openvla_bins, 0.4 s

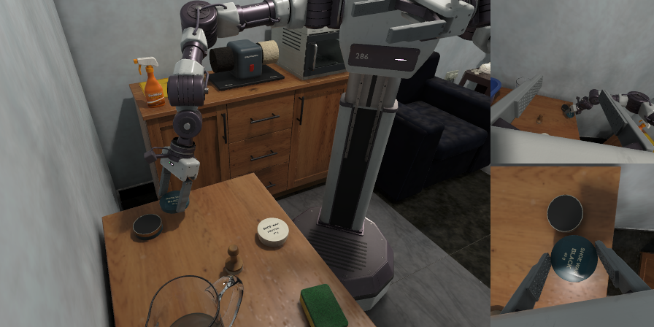R -201 101 865, -26 91 34, -68 -42 60, 79. L 222 -241 535, -97 21 -15, -26 -68 68, 104. Camera 642, -1 -81 -58

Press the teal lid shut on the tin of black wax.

120 133 123 128 128 128 167 128 128 128 128 128 128 255
